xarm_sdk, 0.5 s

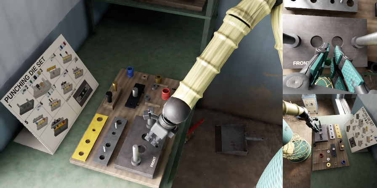R 588 -75 101, 36 -7 -93, -20 -98 0, 15. Camera 354 596 1080, 27 -64 -72, -93 -37 -1
arm.set_servo_cartesian([587.6, -75.1, 100.6, -179.9, -21.4, -11.7])
arm.set_gripper_position(111)

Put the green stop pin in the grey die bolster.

arm.set_servo_cartesian([585.5, -75.6, 88.1, -179.9, -21.4, -11.7])
arm.set_gripper_position(54)
